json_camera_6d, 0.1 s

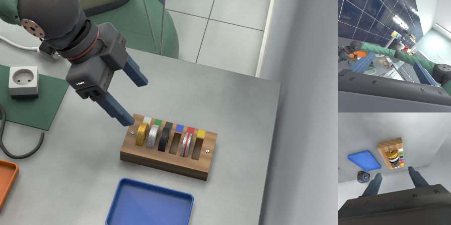R -59 -22 916, 53 60 60, 23 -78 58, 73. L 56 -551 793, -92 32 -22, -35 -93 11, 110. Camera 861, 7 -58 -81
{"right": {"position": [-0.059, -0.022, 0.916], "rotation": [-0.815, 0.168, 0.554, 0.235, -0.779, 0.581], "gripper": 0.073}, "left": {"position": [0.056, -0.551, 0.793], "rotation": [0.169, -0.184, -0.968, -0.353, -0.929, 0.115], "gripper": 0.110}}

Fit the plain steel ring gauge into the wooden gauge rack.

{"right": {"position": [-0.067, -0.031, 0.907], "rotation": [-0.815, 0.169, 0.554, 0.233, -0.781, 0.580], "gripper": 0.073}, "left": {"position": [0.056, -0.550, 0.793], "rotation": [0.170, -0.185, -0.968, -0.353, -0.929, 0.115], "gripper": 0.110}}
